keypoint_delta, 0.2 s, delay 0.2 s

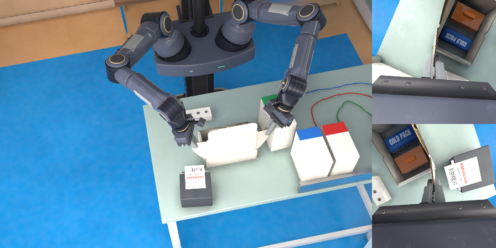R -57 1490 929, 33 94 -6, -18 0 -98, 2. L 224 1497 982, -37 90 -23, -52 1 85, 2. Base. Camera 1659, -5 82 57, 100 6 0

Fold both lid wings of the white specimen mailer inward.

R502500524495500471487500483 L475501524516498468519498482 B500500500
